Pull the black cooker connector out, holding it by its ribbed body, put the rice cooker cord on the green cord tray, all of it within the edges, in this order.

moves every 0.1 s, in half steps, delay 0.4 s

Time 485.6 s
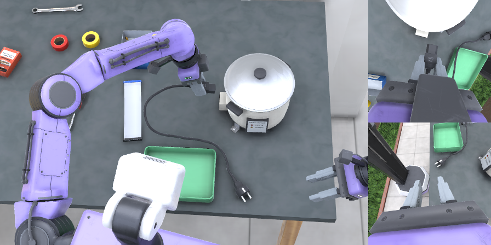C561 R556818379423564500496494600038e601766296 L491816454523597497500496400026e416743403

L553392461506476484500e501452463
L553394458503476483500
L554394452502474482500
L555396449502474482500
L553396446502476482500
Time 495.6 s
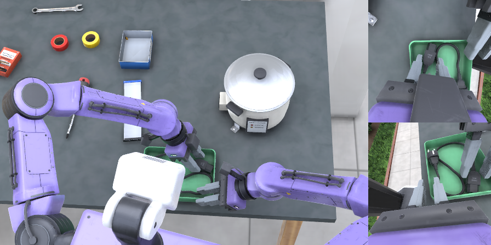C561 R488846388418557507508500600022e589767344 L487849413538591484472495404035e399752406

R578434492500500500507 L443414503500500500511
R561448494 L441416502
R543464495 L446426503500500500505e434488461
R523480498 L458444503
L471462503
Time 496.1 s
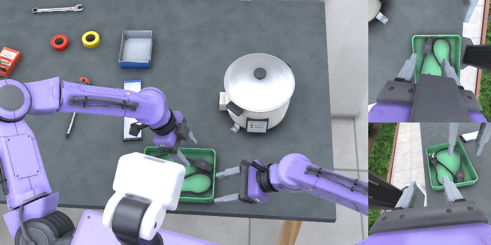C561 R502831386418557508509500600066e595757330 L480834414538591485473495404070e390745401

L484480501
L494492502
hold
hold
hold
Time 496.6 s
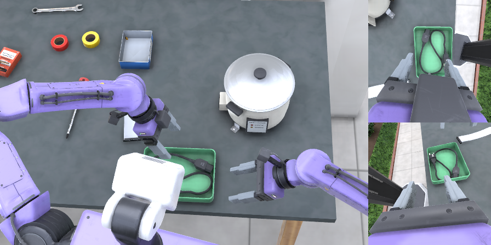C561 R509824385418557507509500600066e598756320 L470820414539591485473496404075e376742393

hold
hold
hold
hold
hold
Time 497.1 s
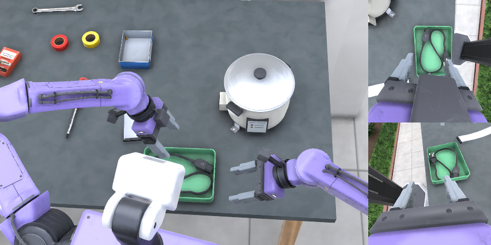C561 R509824385418557507509500600066e598756320 L470820415538591485473496404075e376742393

hold
hold
hold
hold
hold
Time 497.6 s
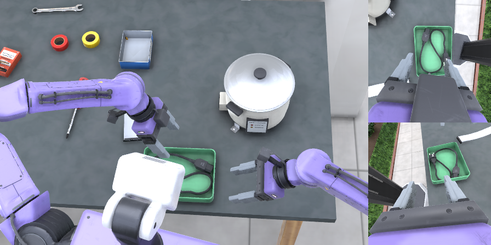C561 R509824385418557507509500600066e598756320 L470820415538591485473496404075e376742393

done
